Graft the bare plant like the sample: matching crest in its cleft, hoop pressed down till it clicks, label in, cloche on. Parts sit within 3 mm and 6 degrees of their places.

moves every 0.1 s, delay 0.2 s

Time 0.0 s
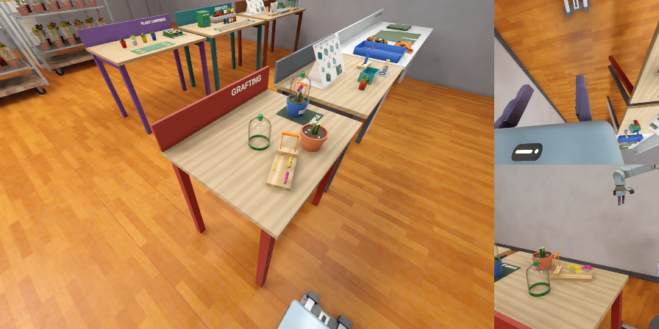C546 R627587306500600500423500564072e579524242

hold
B502500503
B508500512
B516500525
B524500537
B532499548
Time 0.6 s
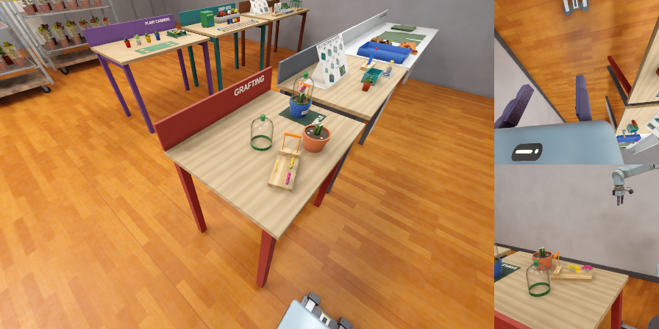C546 R627587306500600500423500564072e579524241

B538497557
B543495563
B547493569
B549490574
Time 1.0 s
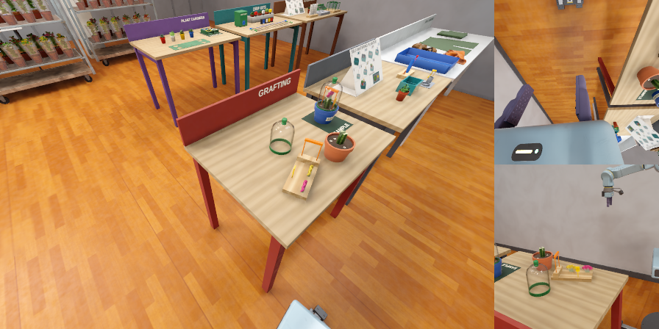C546 R627587306500600500423500564072e578524240

B549486576
B548484575
B545482572
B541480567
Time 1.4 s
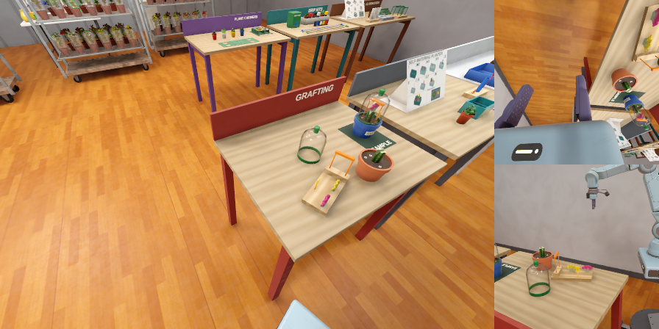C546 R627587306500600500423500564072e577524240

B536481561
B530482553
B523484544
B517488533
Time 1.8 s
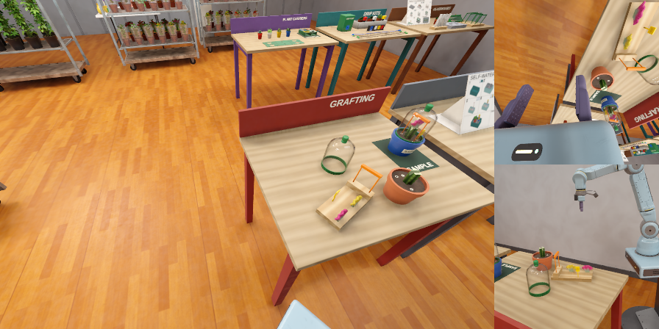C546 R627588306500600500423500563072e577524240

B511492520
B504496508
hold
hold
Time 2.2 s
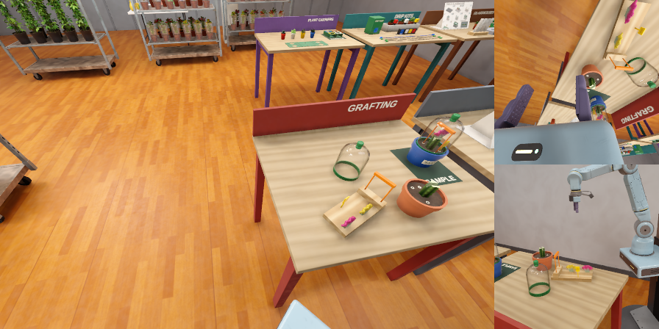C546 R627588306500600500423500563072e578524242

hold
hold
hold
hold
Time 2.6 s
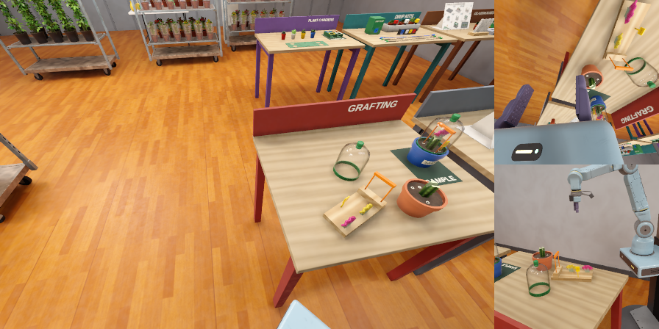C546 R627587306500600500423500564072e579524242

R496506503500501500460
R491513507500502500460
R484523512500504500460
R478531516500505500464
R473538520500506500500
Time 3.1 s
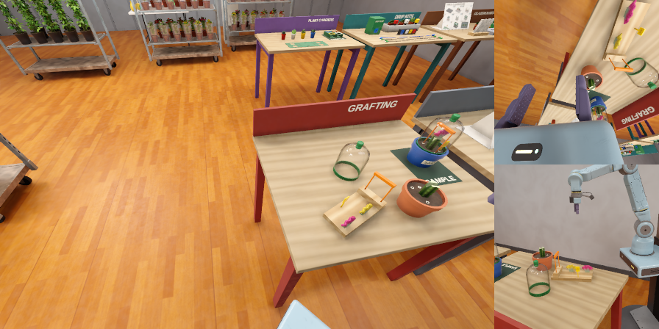C546 R625590308500600500424500565063e579524243

R470542522500507500500
R470543522500507500500
R470543522500507500500
R470543523500507500500
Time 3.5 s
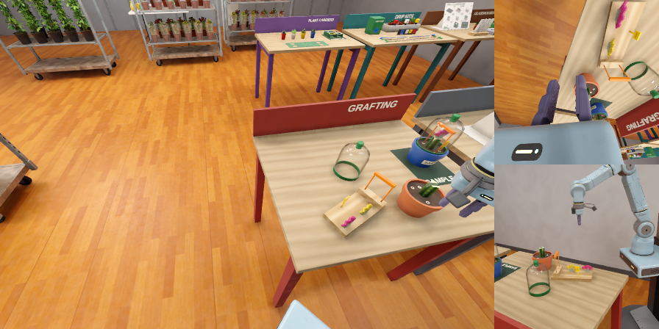C546 R614606316500600500430500571027e580525248

R469543523501507500500
R470542522501507500500
R471541521500506500500
R472539520500506500500
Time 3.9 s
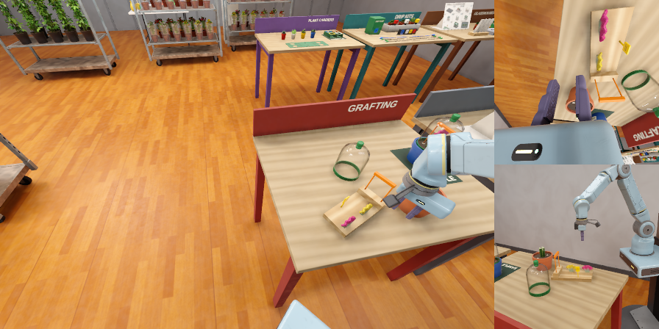C546 R600626326500600500438500578027e582530260

R475534518500506500500
R482525513500504500500
R489517509500502500500
R495507504501501500500
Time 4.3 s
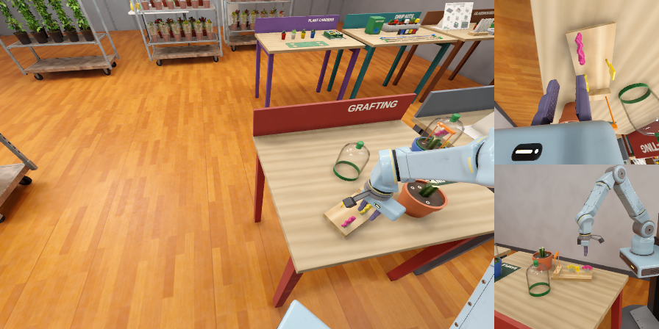C546 R588643334500600500445500584027e581537274

hold
hold
hold
R500505499
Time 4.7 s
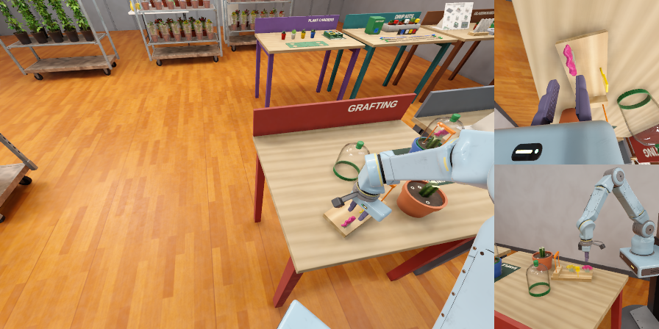C546 R585647337500600500447500585027e580539278

R500512499500501500500
R500518500
R499521500
R500523499
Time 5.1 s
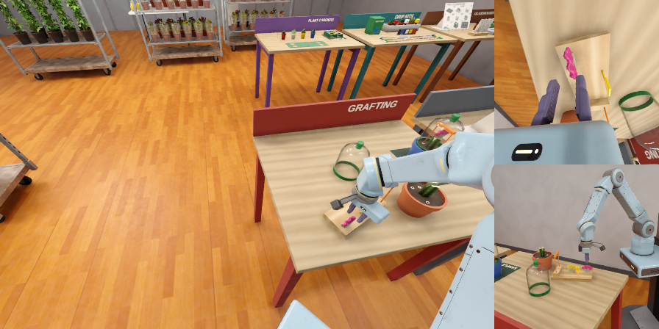C546 R585651337500600500448500585027e581540279

R501521499
R501515498
R500509498500500500491
R500504498
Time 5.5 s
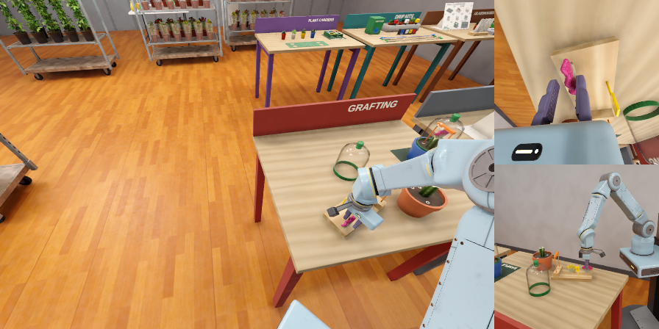C546 R585660336500600500448500585027e582545285

R501501499
hold
hold
R500500500500500500491
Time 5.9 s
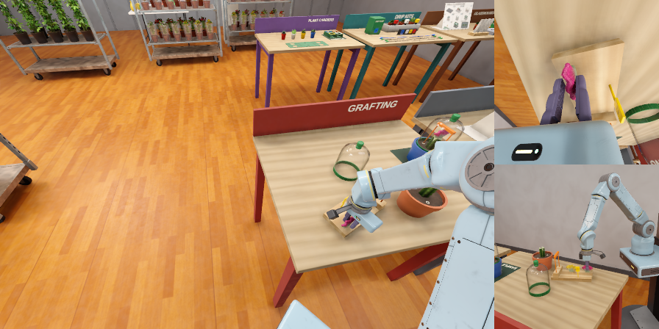C546 R585661336500600500448500585018e582546286

hold
hold
hold
R500499500
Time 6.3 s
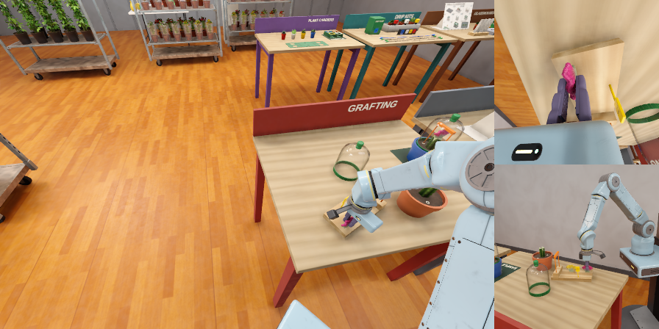C546 R586661336500600500448500585012e582546286

R500496500
R500492500
R500486500
R500479500
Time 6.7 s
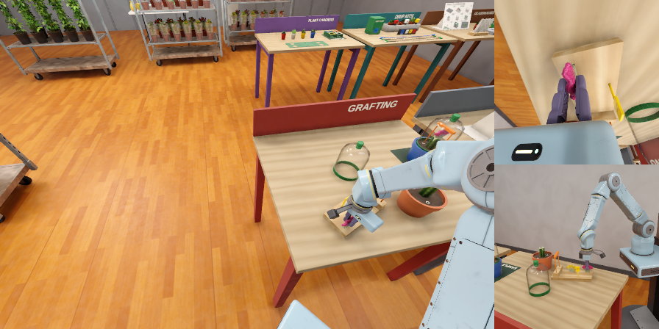C546 R586660336500600500448500585012e582545285

R500478500e500490487
R500481500
R501489500
hold
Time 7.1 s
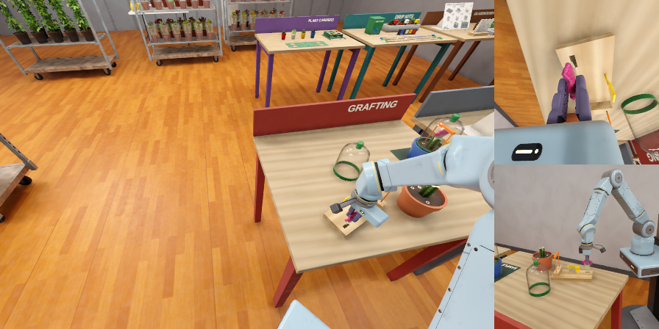C546 R586652336500600500448500585012e582541281

hold
hold
R505495501500495500500
R513490503500488500500
R523482506500479500500
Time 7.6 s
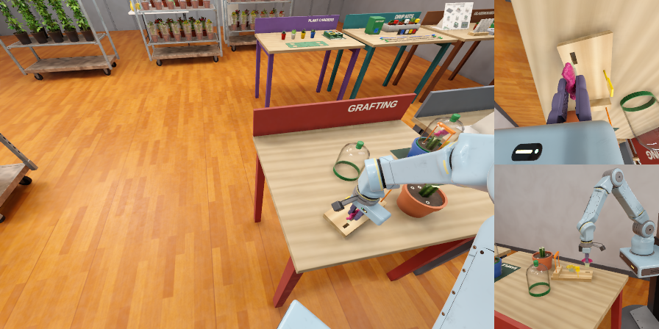C546 R586650336500600500448500585012e582540279

R531476509500471500500
R536473510500466500500
R537473510500464500500e527505489
R538473510500463500500e527507490
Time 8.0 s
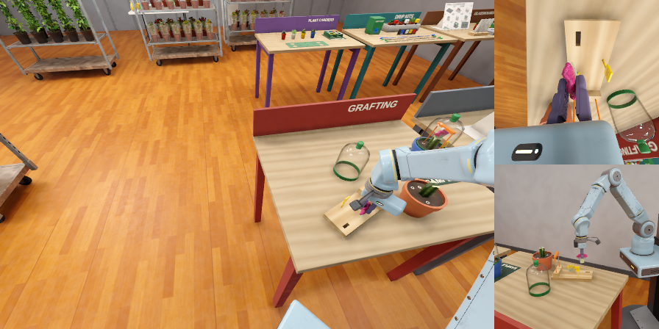C546 R595643338500600500425500566012e588540275

R539474510500463500500e524508493
R538477510500464500500
R538480510500464500500
R539485511500463500500
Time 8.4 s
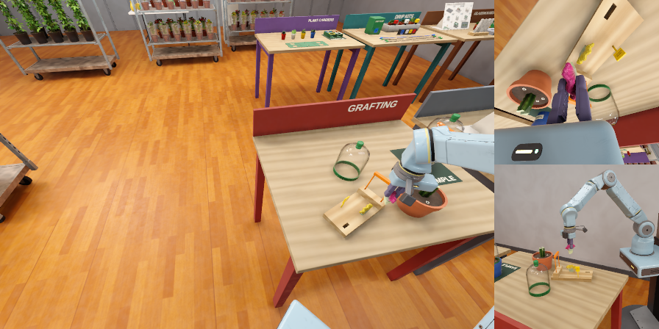C546 R612630343500600500401500516012e599543271

R539490511500462499500
R540494511500461499500
R539497510500463500500
R539499510500463500500
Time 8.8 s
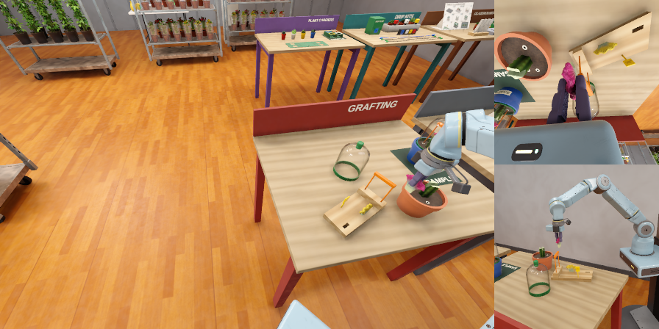C546 R629623347500600499408500461012e608549272

R537500510500464500500
R534500510500466500500
R532502509501469500500
R529505508501472500500
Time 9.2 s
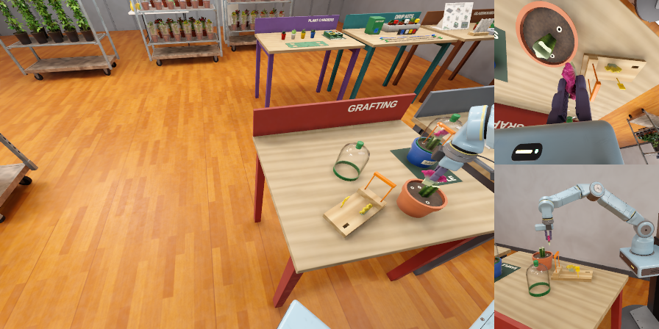C546 R646622352500600499442499418012e616560277

R521506506500479499500
R512506504500488499500
R505503501500495500500
hold
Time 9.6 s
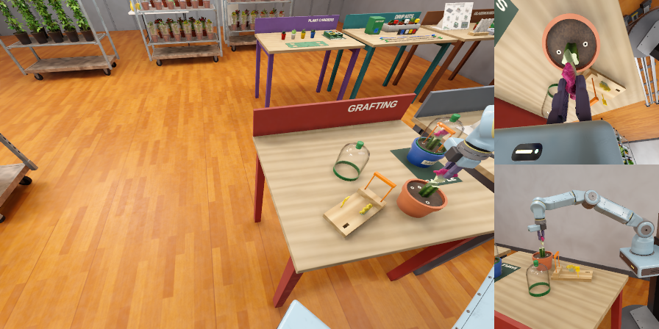C546 R658624355500600500480500402012e620571283

hold
hold
R500500500
R500501500
R499504501
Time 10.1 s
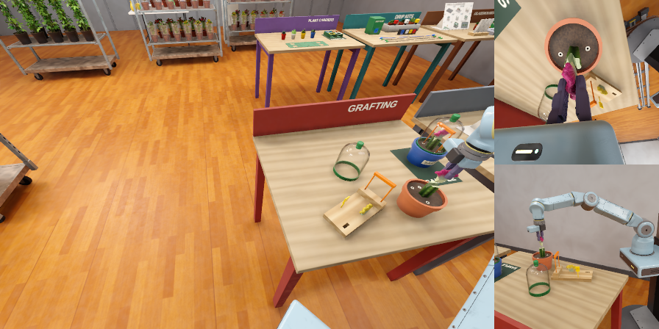C546 R660625356500600500484500401012e621573284

R499508502
R499512502
R499514501
R499513500
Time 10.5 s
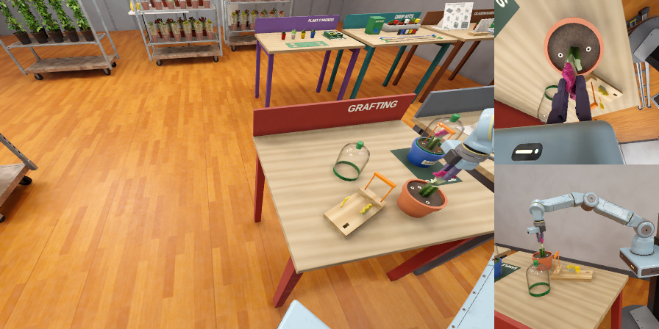C546 R659628356500600500484500401012e621574284

R500511500
R500508500
R500505500500500500515
hold
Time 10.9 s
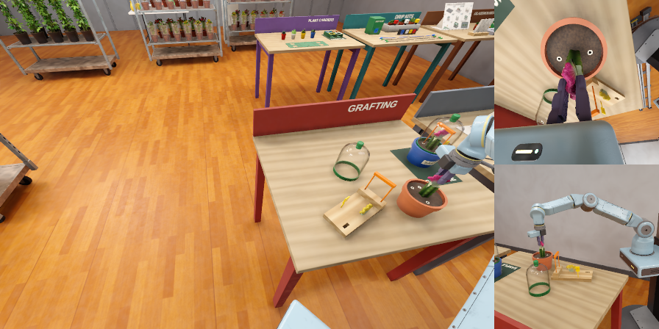C546 R659633356500600500484500401012e622575284

hold
hold
hold
hold
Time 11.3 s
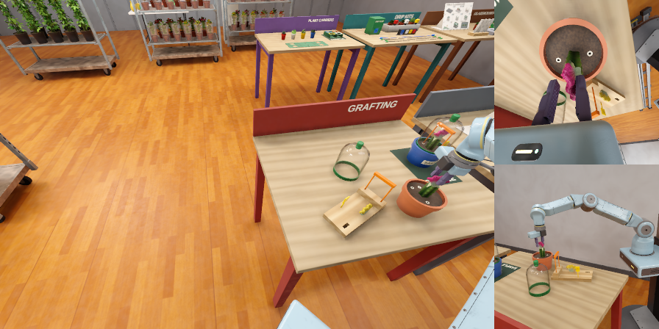C546 R659634356500600500484500401027e622575284

R500499500
R500496499
R500488499
R498481499500501500500
R489478500500506500500e494489497
R479479502500512500500e491483495
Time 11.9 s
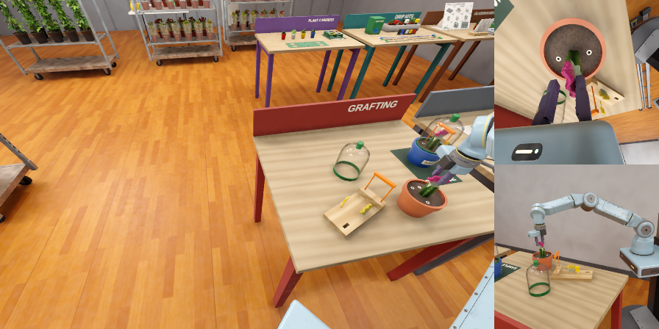C546 R659631356500600500484500401027e622574284

R466487504500520500500e487478495
R455497506500526500500
R448505506500529500500e476475500
R448509506500530500500e474478503
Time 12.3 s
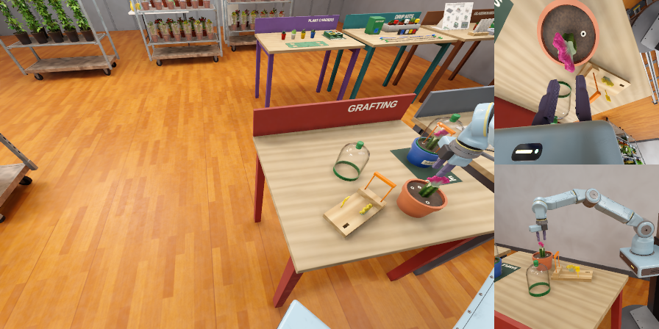C546 R650623357500600500466500406027e618567282

R451511506500529500500
R455510506500527501500
R466507504500521501500
R478505503500514500500
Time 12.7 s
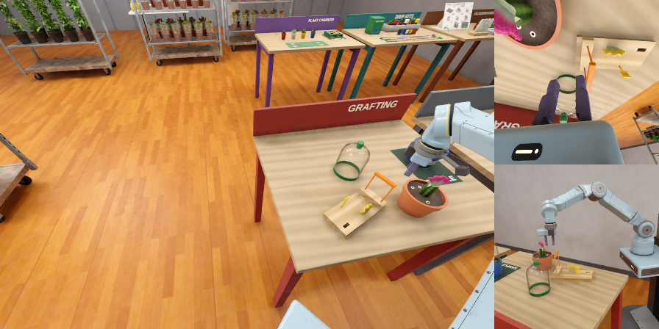C546 R628626359500600500429500429027e608557282

R490503501
R497501500500502500500
hold
hold
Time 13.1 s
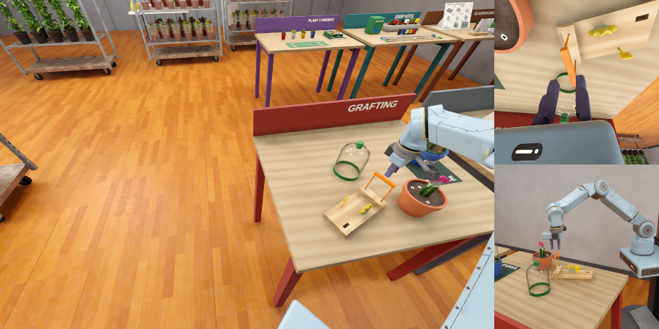C546 R617629360500600500415500447027e603555284

R500505501
R501510502
R501516502
R501519502
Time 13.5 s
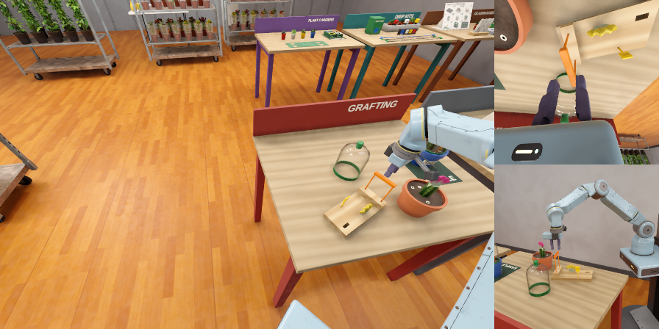C546 R617630361500600500415500447027e603555284

R501516502
R501509501501500500491
R501504500
R502501501
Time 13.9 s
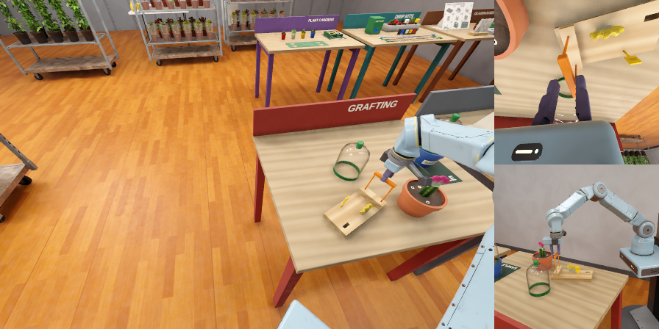C546 R617637361500600500415500447027e604558286

hold
hold
R500500500500499500482
R500500500
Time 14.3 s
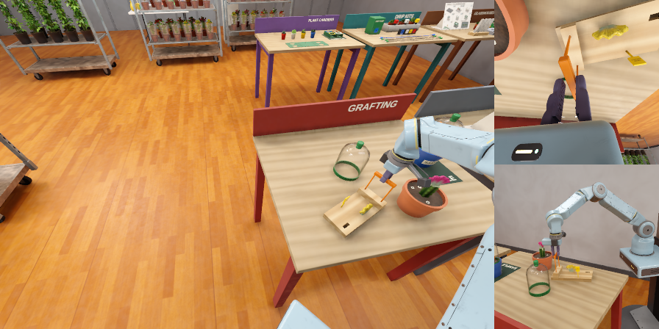C546 R618638362500600501415500448018e605559286

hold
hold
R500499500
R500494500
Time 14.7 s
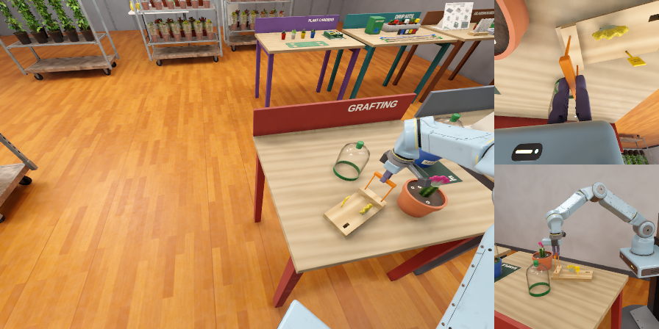C546 R618638362500600501415500447011e605559286

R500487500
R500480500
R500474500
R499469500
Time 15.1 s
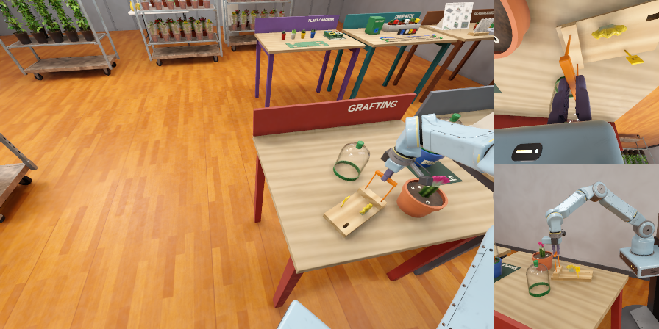C546 R618635362500600501415500447011e604558285

R500467500
R500472500
R500480500
R500489500
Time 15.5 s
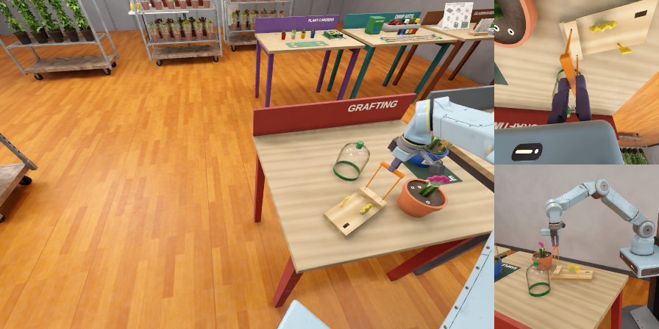C546 R618622362500600501415500447011e601553283

hold
hold
hold
R507497499500504500500
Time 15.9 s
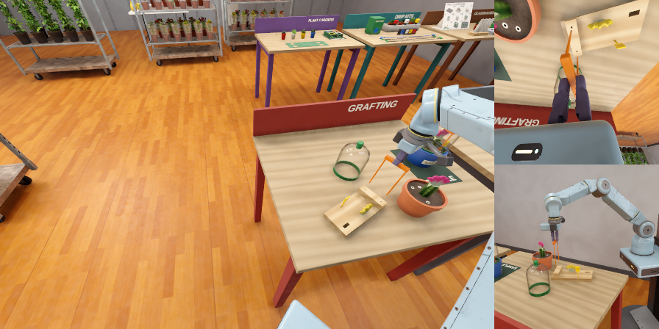C546 R618616362500600501415500447011e600552283

R516492499500509500500
R528487497500514500500
R538482496500519500500
R546478494501524500500
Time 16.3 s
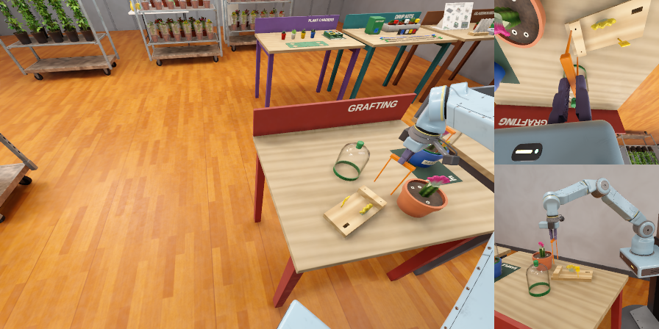C546 R623614361500600501411500455011e601553283

R549477493502526499500
R548480493502525498500
R544487494502523498500
R535501495502519499500
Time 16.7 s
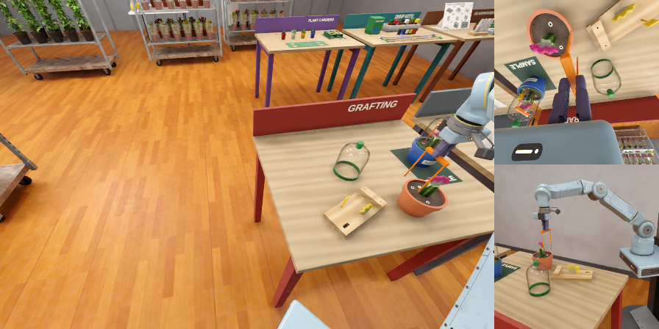C546 R643604359501600502401501490011e605557284

R524514496501513499500
R514524499499507500500
R506529503498502502500
R502524503498500502500
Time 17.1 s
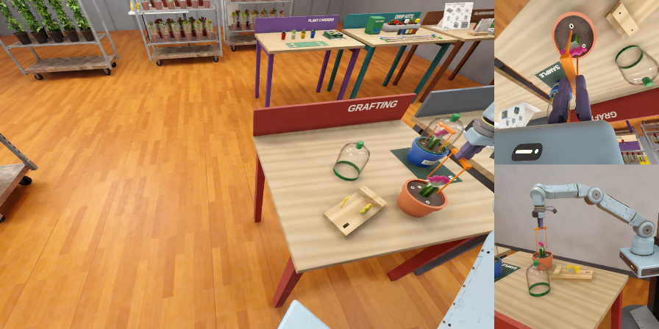C546 R657606357504600504401503515011e611564287

R501514502499500501500
R500505501
hold
R500500500
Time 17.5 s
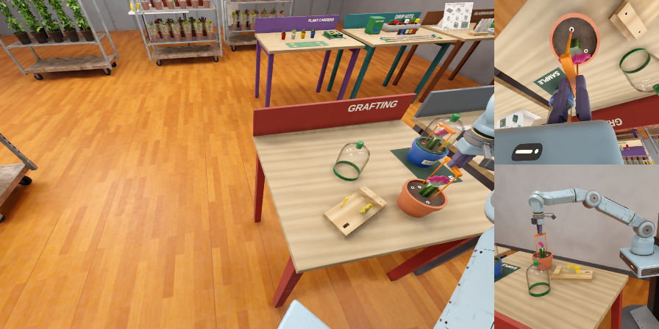C546 R658615358501600501401501516011e613569289

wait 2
R500502500
R500504500
R500505500
R500506499
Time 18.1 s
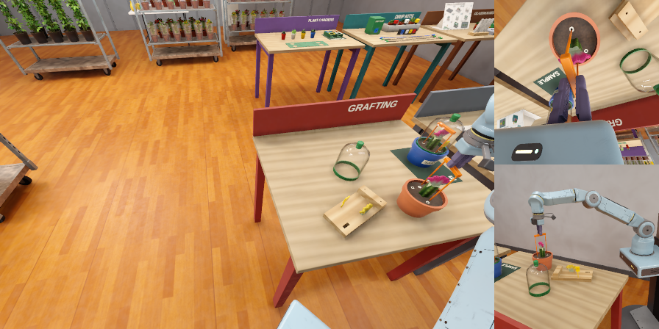C546 R658616358501600501401501516011e613569289

R500506499
R500505500
hold
hold
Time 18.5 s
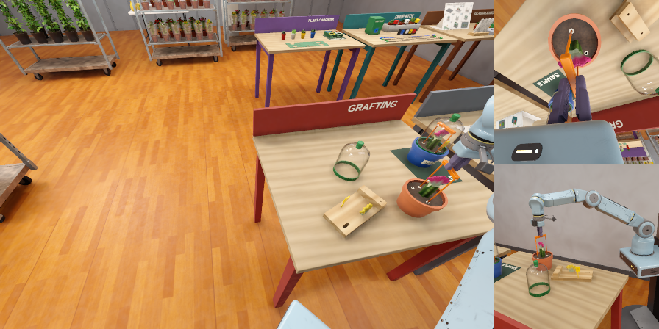C546 R658618358501600501401501516011e613569288

hold
R500504500
R500508500e505502498
R500511500e506502498
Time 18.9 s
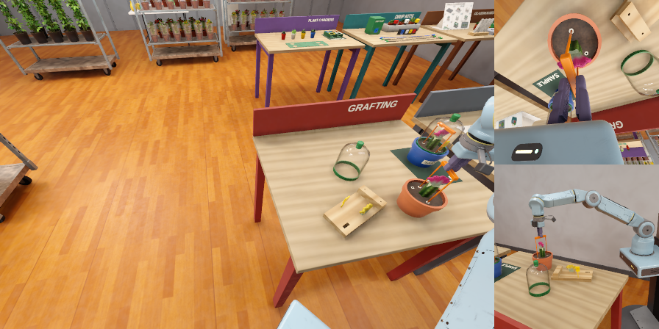C546 R658619358501600501401501516011e614569288

R501512500
R500511500
R500509500
R500508500
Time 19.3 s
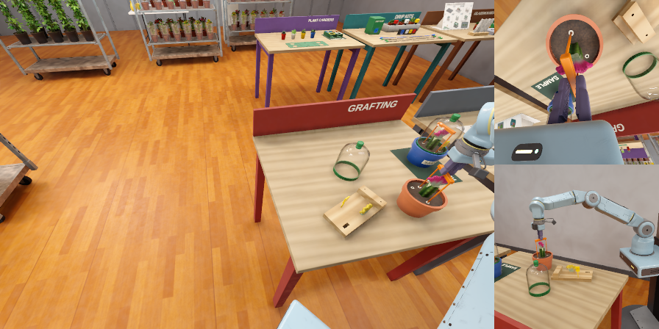C546 R658624358501600501401501516011e615570287

R500509500499501500500
R500510499
R500510499499500501500
hold
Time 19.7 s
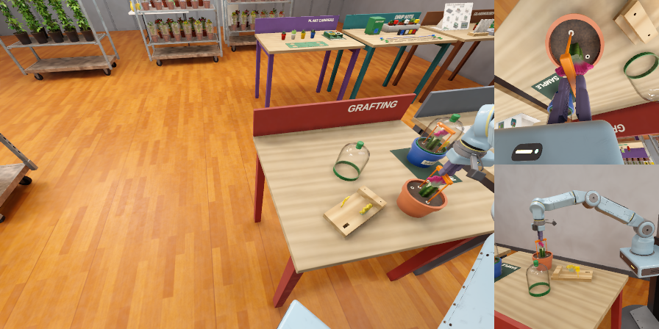C546 R658625358502600502401502516011e616570287

hold
R500504499
R500498499
R500497499
hold
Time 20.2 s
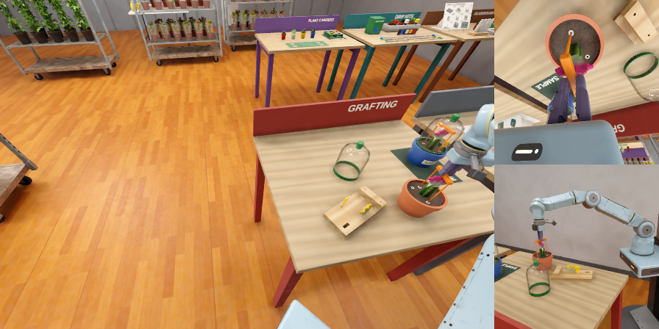C546 R658624358502600502401501516011e615570287

hold
R499497499500500500516
hold
R500498499
hold
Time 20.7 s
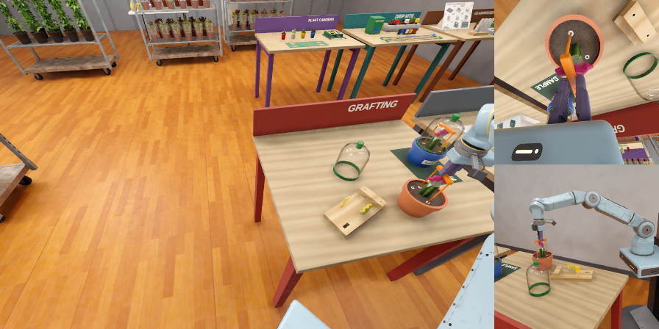C546 R658624358501600501401501516013e615570287

R500500501
R499498500
R496494500499498500500
R490489499499493500500
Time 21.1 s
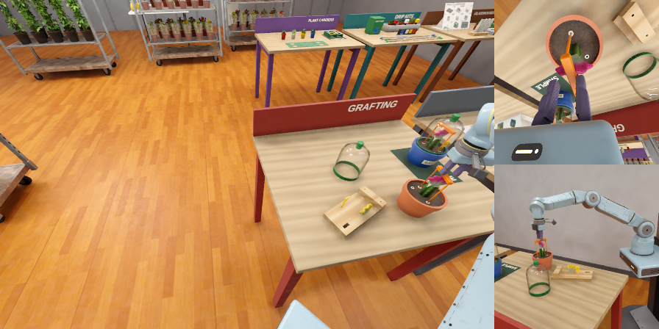C546 R658624358501600501401501516027e615570287

R482489499499485500500
R472492497499475500500
R465500496498467500500
R459508496498462500500
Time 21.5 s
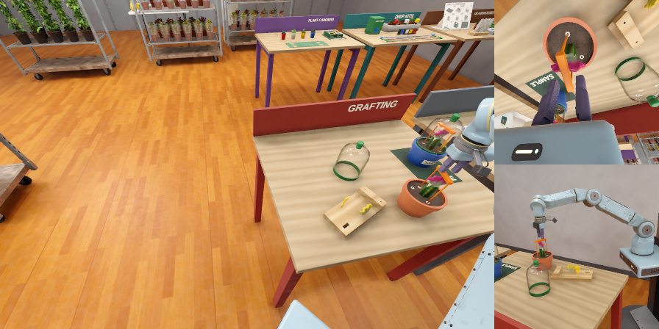C546 R653620357501600500400501505027e613566286

R456515496498459500500
R456517495498459499500
R456518495498459499500e495488491
R457519495499459499500
